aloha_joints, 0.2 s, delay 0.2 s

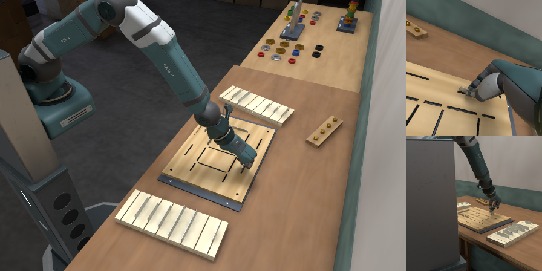R joints 69 50 98 -3 31, 315 -572 50, 31 6 -95, -6 -99 -9, 0, tips 16 37 125, 18 49 125, 6 45 62. Torso joints 708. Base. Camera -307 -861 769, 60 44 -66, 59 -81 0
[1.201, 0.870, 1.705, -0.059, 0.546, 0.00, 0.016, 0.037, 0.125, 0.018, 0.049, 0.125, 0.006, 0.045, 0.062, 0.708, 0.000, 0.000, 0.000]

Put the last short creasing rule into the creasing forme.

[1.200, 0.884, 1.700, -0.069, 0.546, 0.00, 0.018, 0.051, 0.120, 0.019, 0.041, 0.121, 0.006, 0.045, 0.062, 0.708, 0.000, 0.000, 0.000]
